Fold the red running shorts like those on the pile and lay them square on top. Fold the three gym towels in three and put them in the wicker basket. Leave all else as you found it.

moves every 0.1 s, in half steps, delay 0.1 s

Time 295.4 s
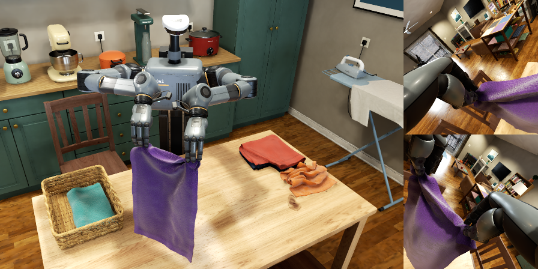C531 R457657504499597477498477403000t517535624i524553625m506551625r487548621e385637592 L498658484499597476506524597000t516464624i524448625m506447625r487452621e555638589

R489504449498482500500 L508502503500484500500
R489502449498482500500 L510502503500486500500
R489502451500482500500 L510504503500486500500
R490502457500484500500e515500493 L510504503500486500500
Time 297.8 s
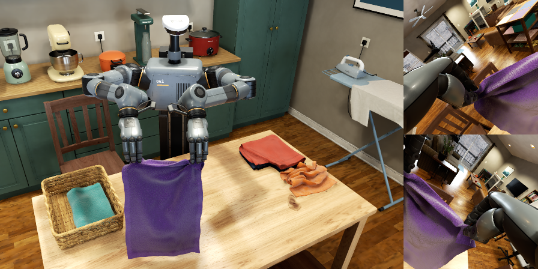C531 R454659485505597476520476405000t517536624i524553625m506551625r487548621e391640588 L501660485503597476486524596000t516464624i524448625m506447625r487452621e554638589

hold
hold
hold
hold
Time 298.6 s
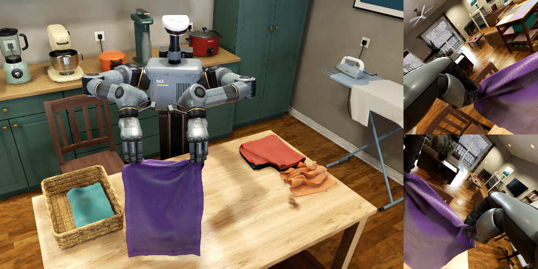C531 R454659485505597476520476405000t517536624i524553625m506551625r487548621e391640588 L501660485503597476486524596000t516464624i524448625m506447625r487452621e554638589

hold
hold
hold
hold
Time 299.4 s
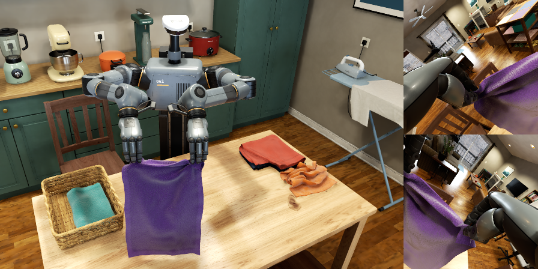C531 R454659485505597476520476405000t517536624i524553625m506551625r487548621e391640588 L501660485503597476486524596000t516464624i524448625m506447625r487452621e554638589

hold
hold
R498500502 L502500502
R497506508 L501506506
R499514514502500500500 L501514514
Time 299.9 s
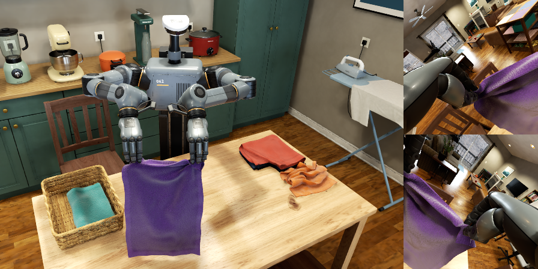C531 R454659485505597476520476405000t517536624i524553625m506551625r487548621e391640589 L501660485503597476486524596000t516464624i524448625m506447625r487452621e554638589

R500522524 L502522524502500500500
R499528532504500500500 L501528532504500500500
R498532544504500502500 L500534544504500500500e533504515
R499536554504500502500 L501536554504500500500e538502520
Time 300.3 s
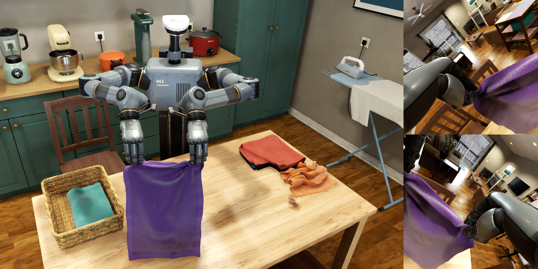C531 R454664490505598478520478405000t517536624i524553625m506551625r487548621e387642590 L501666490503597478486522596000t516464624i524448625m506447625r487452621e558640590

R500536560504500500500m500488494 L502536560504500500500
R500538562506500501500 L502536560506500501500
R499538558 L501538558
R499540556506500503500t504535483e468506521 L501542556506500501500
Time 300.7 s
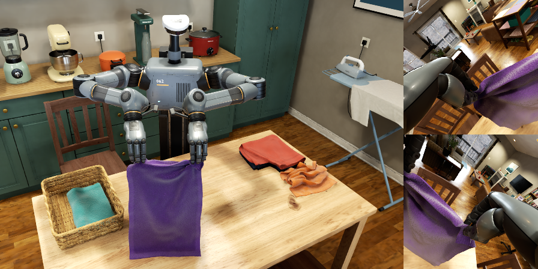C531 R454672503504598481521480404000t517535624i524553625m506550625r487548621e379644594 L501673503502598481486520597000t516464624i524448625m506447625r487452621e566641594

R499544554506500503500e472506519 L499544554506500501500
R501546554506500501500e476506518 L501544552506500499500
R499548554506500501500 L501546552
R499546552506500501500 L499548552506500501500
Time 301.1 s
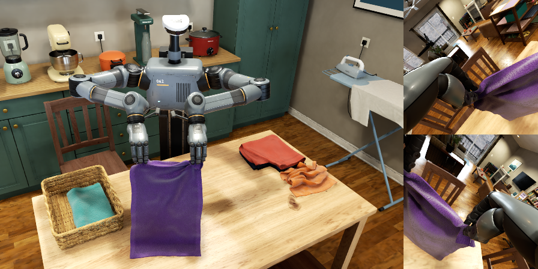C531 R454681514504599484521484404000t517535624i524553625m506550625r487548621e373646598 L501683514503599484486516598000t516464624i524448625m506447625r487452621e572644598

R499548550506500503500 L501548550
R499550550 L501548550506500501500e521510516
R499550550504500500500 L502548548506502501500e519508516
R499550550506500501500 L500548548e515512513
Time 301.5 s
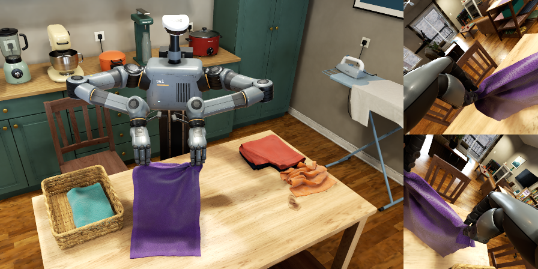C531 R454692525503599487521486403000t517535624i524553625m506550625r487548621e368649602 L501693525502599487486513598000t516464624i524448625m506447625r487452621e576647601

R500550548 L500550548504502500500e515514513
R500552548504502502500 L500550548504502500500
R500552546504502502500i498479490 L500550546504502500500
R500550546504502500500 L502552546504502500500
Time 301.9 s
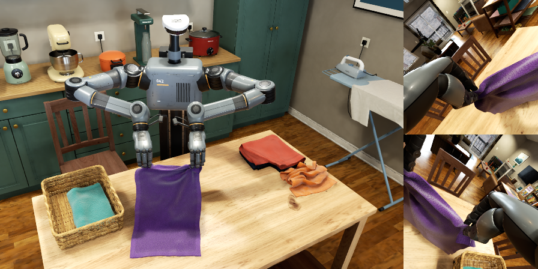C531 R453703536502599490520489403000t517535624i524553625m506550625r487548621e365653605 L501704536501599489487511599000t516464624i524448625m506447625r487452621e580650604

R500552546504502500500 L502552544504502500500
R500554546504502502500 L500552544504504500500
R500554544504502502500e495516506 L500552544504504500500
R500554544504500500500e495518508 L500554544504502500500e507518509
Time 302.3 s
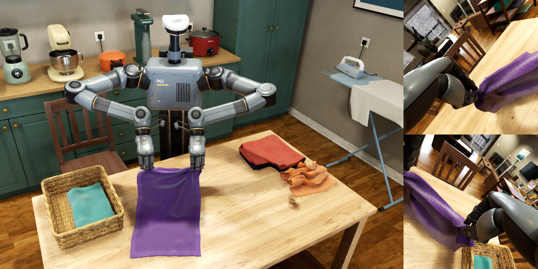C531 R454714545501600492518492402000t517535624i524553625m506550625r487548621e363658607 L501715545500600492490508599000t516464624i524448625m506447625r487452621e582655607

R500554542504500500500 L502554542504502500500
R500556544504502500500 L500554542504502500500
R498556544504502502500 L500554542504502498500
R498554542504502502500 L500554542504502498500
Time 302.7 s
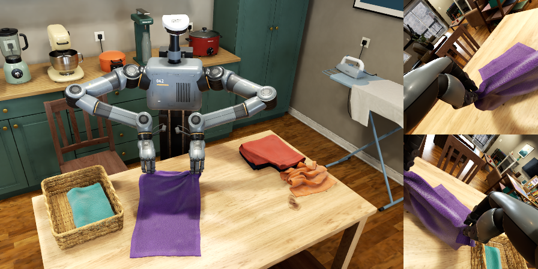C531 R454725555501600495517494402000t517535624i524553625m506550625r487548621e362663609 L501727555500600495491505599000t516464624i524448625m506447625r487452621e584660609

R500556542504502500500 L500556542504502500500
R500558540504502500500e501530506 L500556540
R498558540e501528506 L500556538502502500500e501526508
R498558540504502500500 L500558538504504500500e501526508
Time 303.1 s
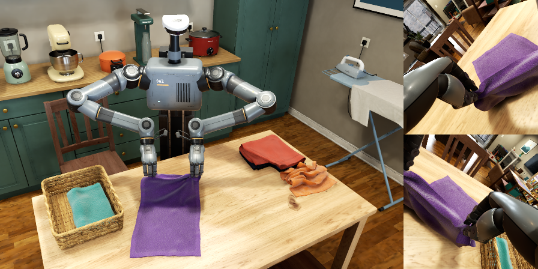C531 R454737564501600497516497401000t517535624i524553625m506550625r487548621e362670610 L501739564500600497492503600000t516464624i524448625m506447625r487452621e584667611

R498558540504502500500 L500558538e499528508
R498558538 L500558538504502500500e497530508
R498558538502502502500 L500558538e497530508
R500560538 L501558536502502500500
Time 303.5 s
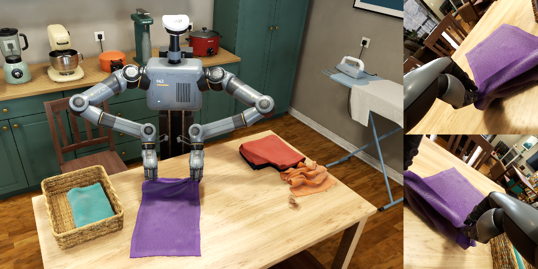C531 R453750572500600499515499401000t517535624i524553625m506550625r487548621e363677613 L501751572500600499494501600000t516464624i524448625m506447625r487452621e584673612

R501560536502500500500 L501558536
R499558536 L501558534502502500500
R497552532 L499552530
R500542526 L502544524500502500500
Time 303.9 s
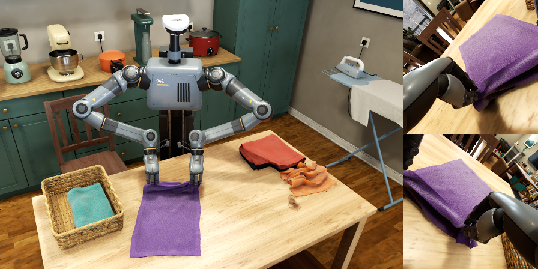C531 R453762580500600500514500401000t517535624i524553625m506550625r487548621e364685616 L501764580500600500495500600000t516464624i524448625m506447625r487452621e583680615

R500532518e506514503 L500532518
R499522512 L501522512
R499512506 L501512506
hold
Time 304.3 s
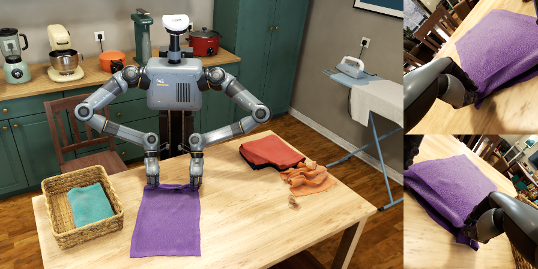C531 R453768583500600500514500401000t517535624i524553625m506550625r487548621e365689617 L501770583500600500496500600000t516464624i524448625m506447625r487452621e582685616

hold
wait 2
R499500508 L501500508e500496496
R499502516 L501502516
R498502520 L500502520
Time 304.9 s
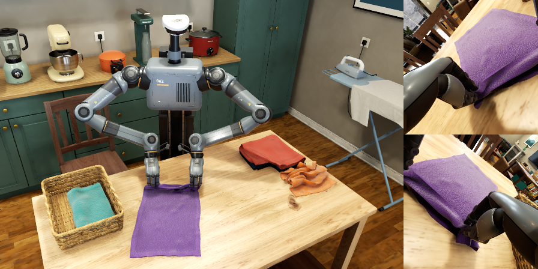C531 R454768584500600500514500401000t517535624i524553625m506550625r487548621e365689617 L501770584500600500496500600000t516464624i524448625m506447625r487452621e582685616

R498500520 L500502520
R500502520 L502502520
R500502518 L502502518
R501502512 L501500512
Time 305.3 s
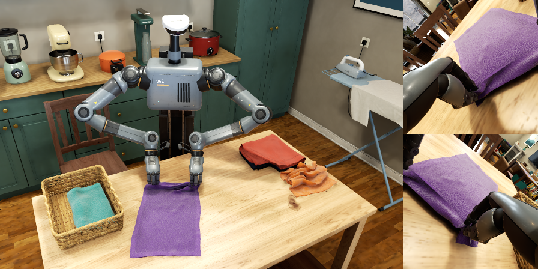C531 R453769588500600500514500401000t517535624i524553625m506550625r487548621e364691619 L501770588500600500496500600000t516464624i524448625m506447625r487452621e583686617

L500500504
hold
hold
R499500510t504535484 L501500510t505466484
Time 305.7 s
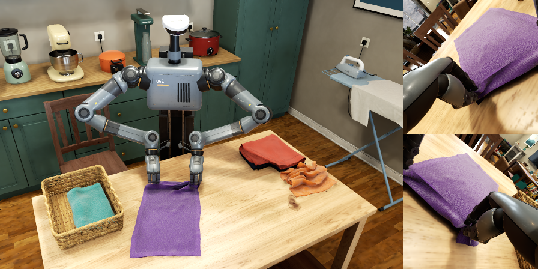C531 R454769589500600500514500401000t517535624i524553625m506550625r487548621e364691620 L501771590500600500496500600000t516464624i524448625m506447625r487452621e583686618

R498498520t503523490i499490495m500498497r499507501 L500500520t503478491i499511495m500502497r499493501
R498498520t500499498i501510500m500510499r498521502 L500500520t501503499i501491500m500489499r499484501
R501498514t500481500i502523500m500526499r497530501 L501498512t500519500i502476500m500477501r498474501
R501496506t500476501i502522500m500526500r498520499 L501494506t500523500i502477499m500481500r498476499
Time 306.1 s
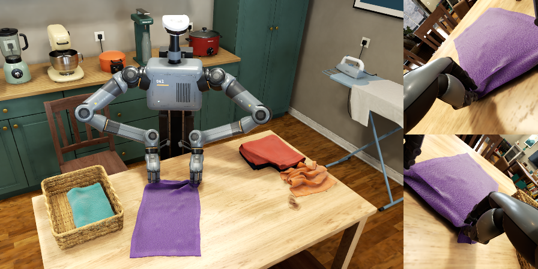C531 R453769593500600500514500401005t517536622i524558625m506557625r486561623e364692621 L501770593500600500496500600006t517464623i524443625m506441624r486441622e583687619

R502488502t500480501i502518500m500517500r499508498e501492494 L500488502i502481499m500485500r499485499
R500482500500502500500t500493500i501507500m500507500r500504498 L500482500t500508500i501492499
R500480500m500501500 L500478500t500502500i500498500
R500480500500502500500 L500480500
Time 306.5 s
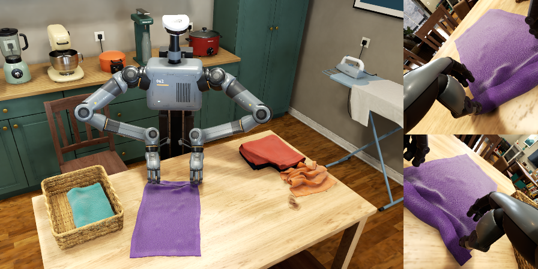C531 R453766593500600500513500401048t517514624i526579625m506579625r485577621e363691621 L501768593500600500496500600048t517486623i526421625m506422625r485422621e584686620

R500480498r500501500 L498482500500502500500t500499500e503488494
R500482496500502500500 L500482496e501486492
R501482494 L501482494
R501482494 L501482494
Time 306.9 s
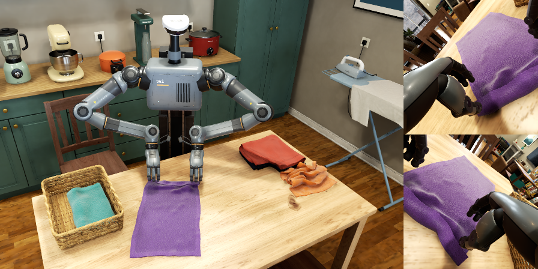C531 R453762593500600500512500401047t517515624i526579625m506578625r485579621e363690620 L501764593500600500497500600047t517485623i526422625m506421625r485422621e585684619

R501482494 L499482494
R501484492500502500500 L499484492500502500500
R499484490 L501484490
R499484488 L501484490
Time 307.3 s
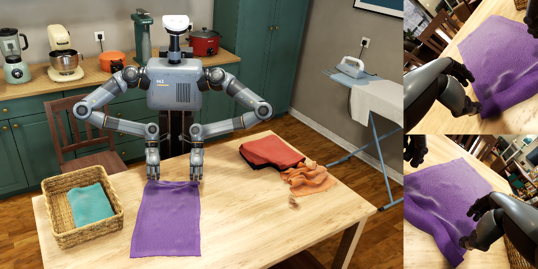C531 R453759591500600500511500401047t517515624i526579625m506578625r485579621e362688620 L501760591500600500498500600047t517485623i526422625m506421625r485422621e586681619

R501486490 L501486490
R501490494 L499490494
hold
hold
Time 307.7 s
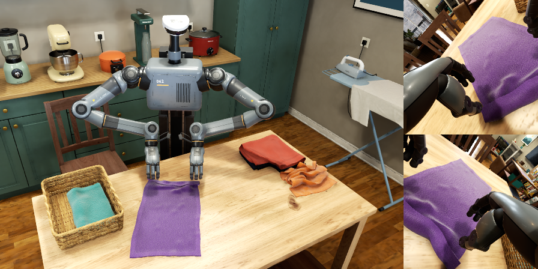C531 R453756589500600500511500401047t517515624i526579625m506578625r485579621e362687619 L501757590500600500498500600047t517485623i526422625m506421625r485422621e586680618

hold
hold
hold
L500502500
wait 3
R497498490500502500500t500503500i500498500m500499500r500498500 L503498488t500498500i500502500m500501500r500502500
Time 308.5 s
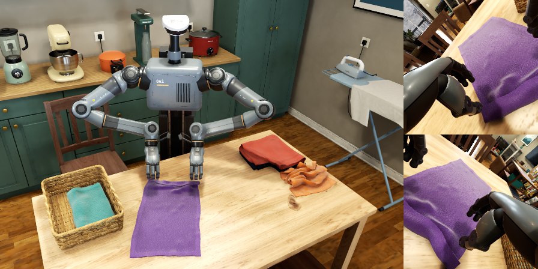C531 R453756589500600500511500401047t517515624i526579625m506578625r485579621e362687619 L501758590500600500498500600047t517485623i526422625m506421625r485422621e586680618

R494498477500504500500t500512498i499493499m500497499e501488490 L506496476t501488499i499507499m500503499
R492496461500504500500t500503500i500498500m500499500r500498500 L508496463500502500500t500497500i500502500m500501500
R489496451500504500500t501511498i499493499m500496499 L509496451t501488498i499507499m500504499e499476488
R486494436500506500500t500496500i500501500m500499500 L512496437t500504501i500498501m500501501
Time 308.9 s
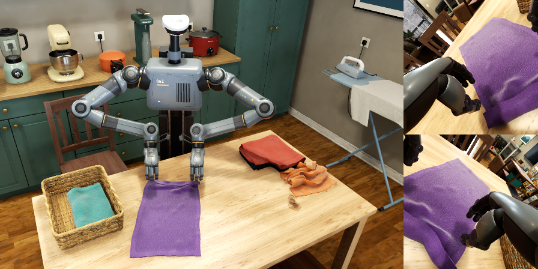C531 R452756585500600500509500400037t517522623i526574625m506576624r485577621e362685618 L502757585500600500498500600037t517478623i526426624m506423624r485423621e586678618

R483496426500508500500 L511496429i500498500
R483496424500508500500t499493501 L511496425500502500500
R485498424500508500500e508482479 L509496423
R489498425500506500500i500501500 L507498424
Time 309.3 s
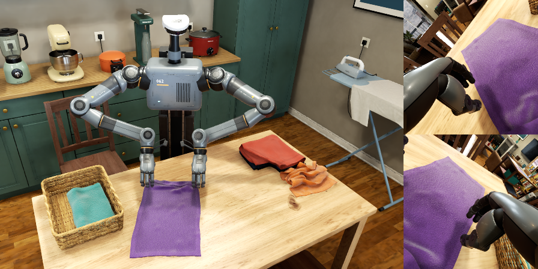C531 R449755570500600500504500400040t517519623i526575625m506575624r485576621e362681615 L504757570500600501499499600040t517481624i526425625m506424625r485424621e586673615

R491498425498506500500 L505502426e484492476
R493504425 L503506426e480496474
R493510425 L501510426e478500474
R495518425 L501516426e474506474
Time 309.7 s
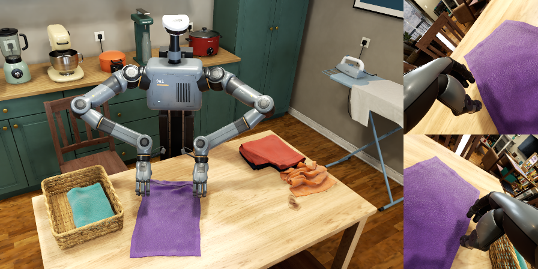C531 R447755554500600500500500400042t517517624i526576625m506575624r485576621e366679610 L505757554500600500500500600041t517482624i526425624m506424625r485424621e582672610

R495522427 L501522428e470512473
R497528427 L499528428e468514473
R499530430 L497532429
R500530438 L496530437
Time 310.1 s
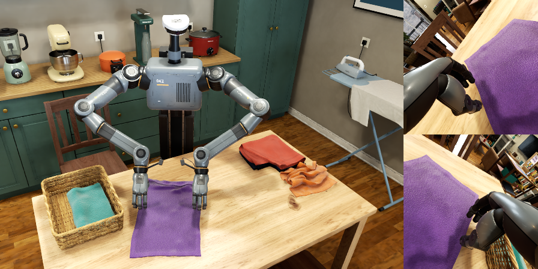C531 R446760538500600500500500400042t517517624i526576625m506575624r485576621e371681605 L505762538500600501500499600041t517482624i526425624m506424625r485424621e576674604

R501526450 L495526449
R501520464 L495520463
R502514474 L496516476
L499508488
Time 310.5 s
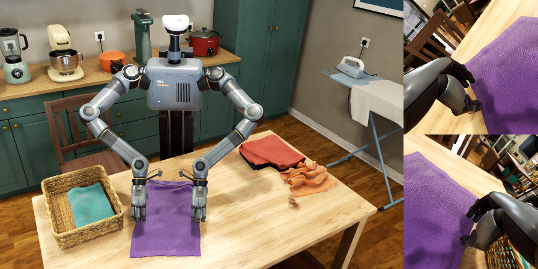C531 R446766527500600500500500400042t517517624i526576625m506575624r485576621e378684601 L504768527500600501500499600041t517482624i526425624m506424625r485424621e569678600

R500502496 L500502496
hold
hold
hold
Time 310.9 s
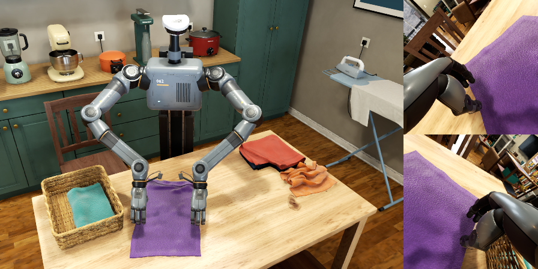C531 R446767525500600500500500400042t517517624i526576625m506575624r485576621e379685601 L504769525500600500500500600041t517482624i526425624m506424625r485424621e568679599

hold
R500504500 L500504500
R500510500 L498510500
R500518498 L494518501
R500524496 L494522501
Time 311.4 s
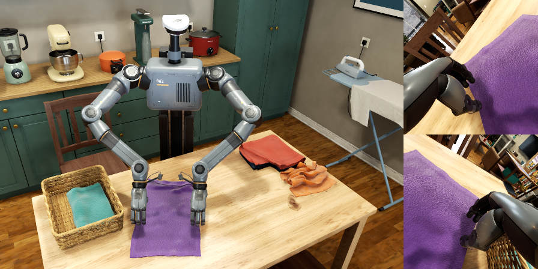C531 R446769525500600500500500400042t517517624i526576625m506575624r485576621e379686601 L503770525500600500500500600041t517482624i526425624m506424625r485424621e567680599

R500530496 L494528499
R500532498e514512497 L494534499e484516497
R500532500 L498532500
R500526500 L500526500
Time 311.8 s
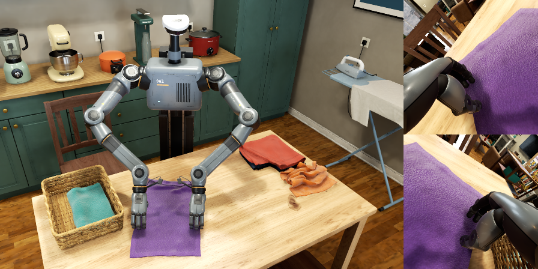C531 R446775524500600500500500400042t517517624i526576625m506575624r485576621e382688601 L502777525500600500500500600041t517482624i526425624m506424625r485424621e565683599

R500520500 L500520502
R500514500 L500512500
L500510502
Rt500501500m500501501
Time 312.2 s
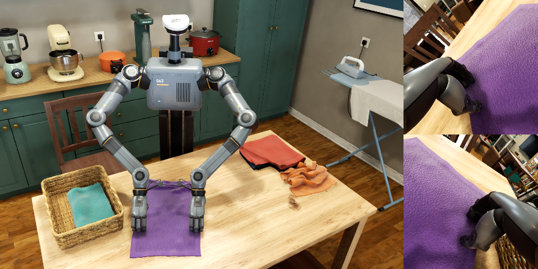C531 R447778524500600499500499400042t517517624i526576625m506575624r485576621e384691601 L502780525500600500500500600041t517482624i526425624m506424625r485424621e563685599

L500508500
hold
Rt500503500i500498500m500498500r500497500 Lt500496500i500502501m500503500r500503500
Rt500505500i500496500m500495500r500495500 Lt500494500i500504501m500505500r500505500
Ri500495500 Li500505500m500505500r500505500
Rt500505500i500495500m500495500r500495500 Lt500494500i499507500m500505500r500505500
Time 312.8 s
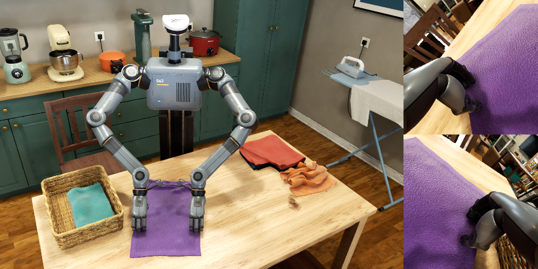C531 R447778524500600499500499400037t516519624i526574625m506573625r485573621e384691601 L502780525500600500500500600036t516479624i526427625m506427625r485427621e563686599

Rt501505500i500495500m500495500r500495500 Lt500494500i499507500m500505500r500505500
Ri500495500m500495500r500495500 Lt500494500i499506500m500505500r500505500
Rt501505500i500495500m500495500r500495500 Lt501494499i499508499m500505500r500506500
Rt500505500i500495500m500495500r500495500 Lt501494499i499508499m500505500r500506500
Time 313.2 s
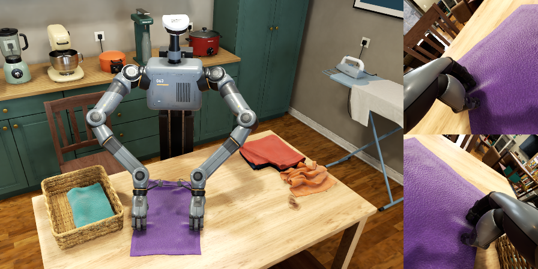C531 R447778524500600499500499400029t516522624i525568625m506567625r486567621e384691601 L502780525500600500500500600025t516475624i525434625m506433625r486433621e563686599

Rt500506500i500495500m500495500r500495500 Lt501494500m500505500r501506500
Rt500506500i500495500m500495500r500495500 Li499505500m500505500r501506500
Rt500506500i500495500m500495500r500495500 Lt500495500i500505500m500505500r501506500
R498508500t501506500i499495500m500495500r500495500 Lt500494499i500505500m500505500r501506500
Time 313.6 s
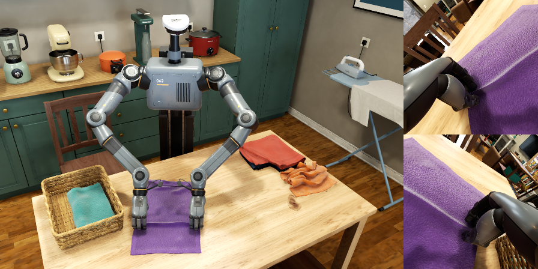C531 R447778524500600500500500400018t516527624i525563625m506561625r486561621e384691601 L502780525499600500500500600013t517470624i525441625m506439624r486441621e563686599

Rt501507500i499494500m500495500r500495500 Lt500493499i499506499m500505500r501506500
Rt500507500i499494500m500495500r500495500 Lt500494500i499506500m500505500r501506500
Rt500508500i499494500m500495500r500495500 Lt500495500i499506500m500505500r501506499
Rt500508499i499493500m500495500r500495500 Lt500493500i499507499m500505500r500505499
